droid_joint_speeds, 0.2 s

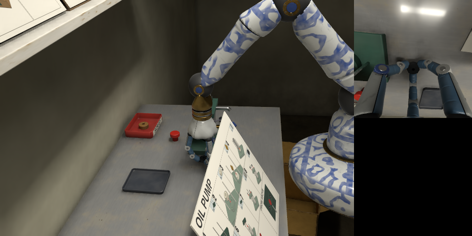R joints -21 31 -7 109 6 39 -67, 486 119 36, 1 1 -100, 23 97 1, 21, tips 0 -18 146, 16 10 146, -17 10 146. Torso joints 506. Base. Camera 116 1060 721, 38 -80 -47, -92 -40 -8

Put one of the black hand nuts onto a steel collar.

[0.00, -0.41, -0.03, -0.13, -0.10, 0.54, 0.06, 0.95, 0.000, 0.000, 0.000, 0.000, 0.000, 0.000, 0.000, 0.000, 0.000, 0.000, 0.000, 0.000, 0.00]
